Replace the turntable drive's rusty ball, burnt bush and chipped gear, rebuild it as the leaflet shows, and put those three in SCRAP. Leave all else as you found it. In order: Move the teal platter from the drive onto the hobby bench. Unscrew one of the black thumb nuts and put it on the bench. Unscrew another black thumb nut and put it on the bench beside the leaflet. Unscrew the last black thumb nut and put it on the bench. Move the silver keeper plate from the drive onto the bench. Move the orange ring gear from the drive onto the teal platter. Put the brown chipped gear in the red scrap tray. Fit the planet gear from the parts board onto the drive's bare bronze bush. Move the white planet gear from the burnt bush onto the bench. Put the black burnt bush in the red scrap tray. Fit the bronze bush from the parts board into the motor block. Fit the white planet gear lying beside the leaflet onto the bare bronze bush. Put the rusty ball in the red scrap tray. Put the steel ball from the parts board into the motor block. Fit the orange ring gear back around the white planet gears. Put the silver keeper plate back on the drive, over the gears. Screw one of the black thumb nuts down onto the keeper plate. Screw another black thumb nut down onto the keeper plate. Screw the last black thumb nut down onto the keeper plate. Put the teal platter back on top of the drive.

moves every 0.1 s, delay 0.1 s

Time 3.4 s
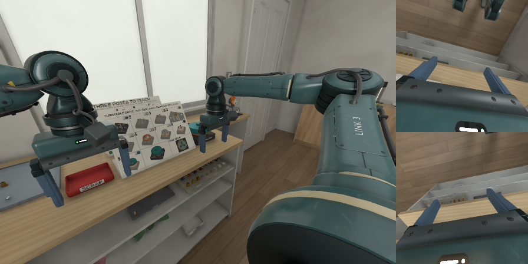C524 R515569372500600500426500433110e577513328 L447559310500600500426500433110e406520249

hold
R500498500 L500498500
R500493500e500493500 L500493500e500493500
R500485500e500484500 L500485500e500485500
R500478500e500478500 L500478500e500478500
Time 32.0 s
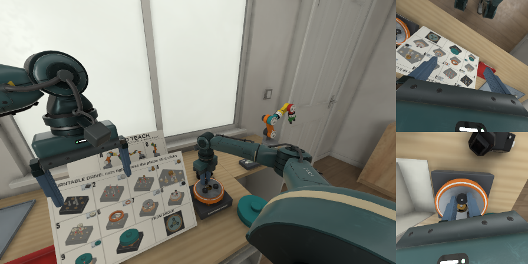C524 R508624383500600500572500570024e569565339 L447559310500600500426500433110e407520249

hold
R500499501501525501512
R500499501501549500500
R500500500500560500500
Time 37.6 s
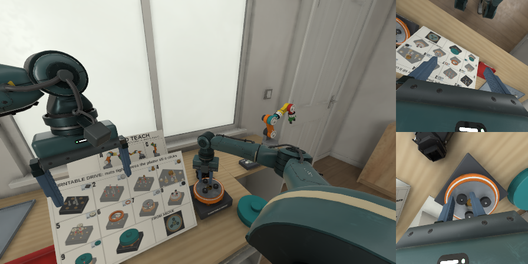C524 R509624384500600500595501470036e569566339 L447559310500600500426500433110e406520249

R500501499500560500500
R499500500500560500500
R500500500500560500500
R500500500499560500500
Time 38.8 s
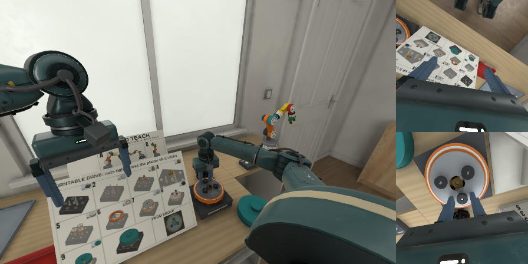C524 R509624384500600500401500487036e569569338 L447559310500600500426500433110e406520249

R500500500500557501483
R500500500500536500500
R500500500500514500500
R500500500
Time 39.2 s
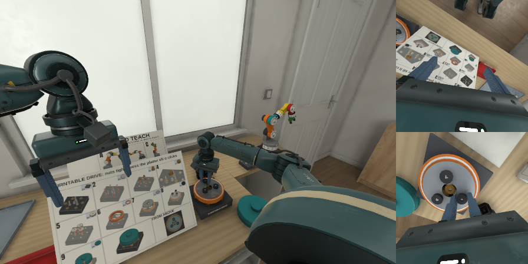C524 R508624384500600500408500540024e568570338 L447559310500600500426500433110e406520249

R500500500500496500500
R500500500500476500494e501495501
R500500500500454500500
R500500500500442500500
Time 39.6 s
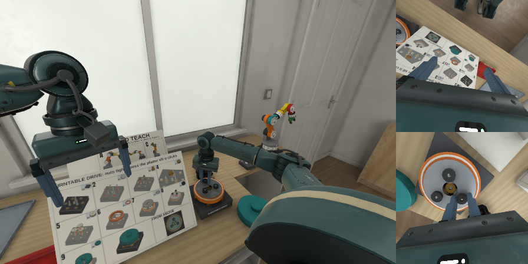C524 R508624384500600500400500508024e569569338 L447559310500600500426500433110e406520249

R500500500500440500500
R500500500500440500500
R501500500500439500500
R501500500500439500500
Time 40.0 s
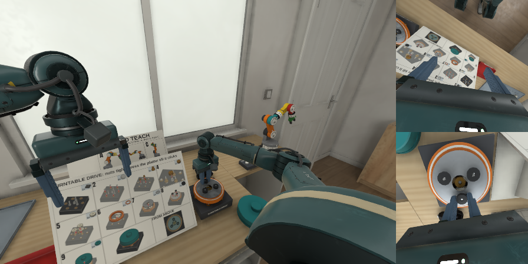C524 R508624384500600500422500438024e569569339 L447559310500600500426500433110e406520249

R501500500500440500500
R501500500500440500500
R501500500500440500500
R501500501500440500500e502493501
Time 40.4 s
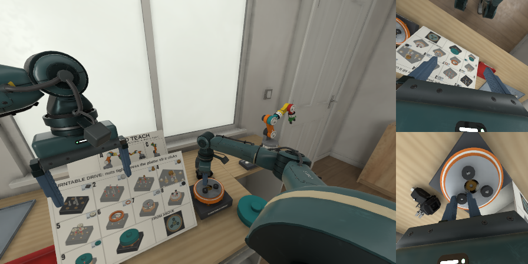C524 R508624384500600500497500400024e569568339 L447559310500600500426500433110e407520249

R501500501500440500500
R501500501500440500500
R501500501501439500500
R501500501501439500500
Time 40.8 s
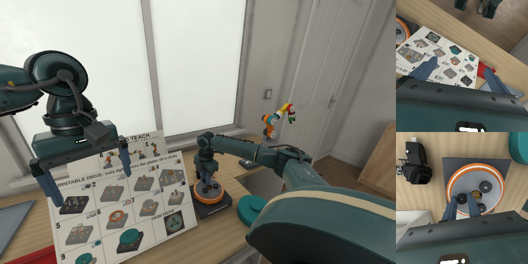C524 R508624383500600500581500441024e569566339 L447559310500600500426500433110e407520249

R501500501500440500500
R501500501500440500500
R500500501501440500500
R500500501501440500500
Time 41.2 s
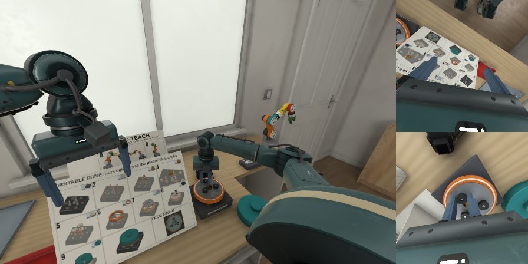C524 R508624383500600500597500523024e569565339 L447559310500600500426500433110e407520249

R500500501500443500500
R500500501500463500500
hold
R500500501500498501500
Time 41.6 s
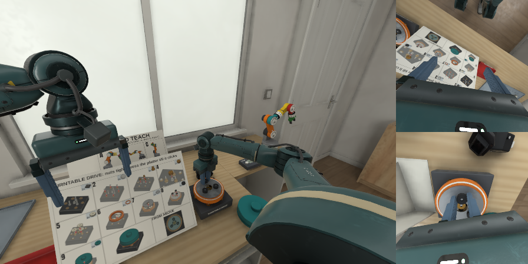C524 R509624383500600500572500569024e569565339 L447559310500600500426500433110e407520249

hold
hold
R500500501500524500512
R500500501500548500500e501497500
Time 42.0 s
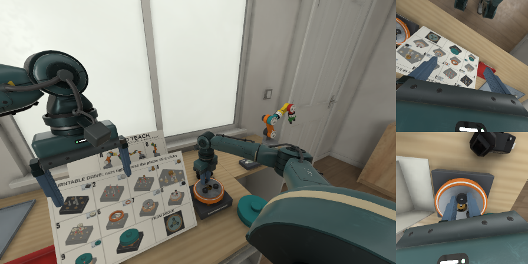C524 R509624383500600500579500562024e569565339 L447559310500600500426500433110e407520249

R500500501500560500500
R500500501500562500500
R500500501500562500500
R500500500500562500500
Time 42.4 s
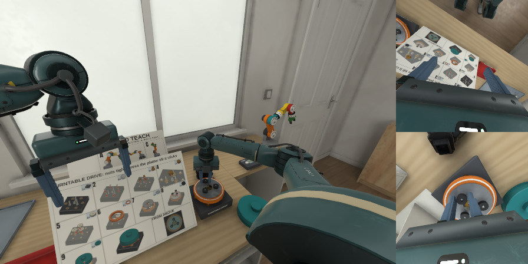C524 R509624384499600500598501481036e569565339 L447559310500600500426500433110e406520249

R500500500500561500500
R500500500500560500500
R500500500500560500500
R500500500499560500500
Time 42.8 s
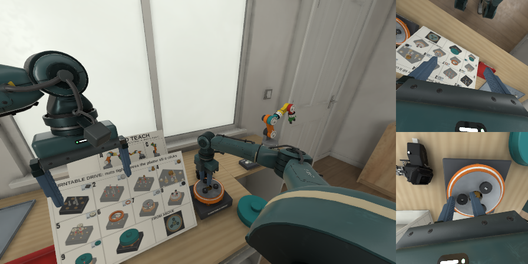C524 R509624384500600500549501413036e569567339 L447559310500600500426500433110e406520249

R500500500499560500500
R500500500500560500500
R500500500500560500500e500500500
R500500500500561500500
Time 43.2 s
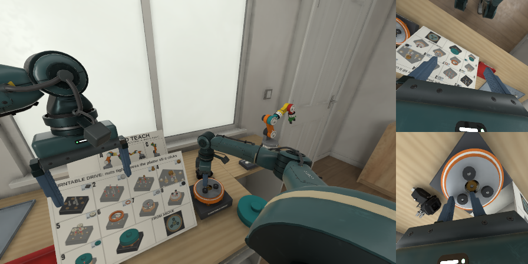C524 R509624384499600500475500403036e569568339 L447559310500600500426500433110e406520249

R500500500500561500500
R500501499499560500500
R500500500499560500500
R500500500500560500500
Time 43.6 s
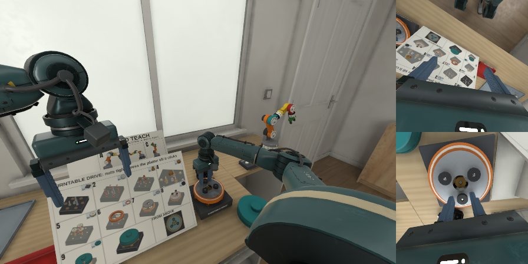C524 R509624384500600500406500466036e569569338 L447559310500600500426500433110e406520249

R499500500500560500500e500500500
R500500500500556500483
R501500500500537500500
R500500500
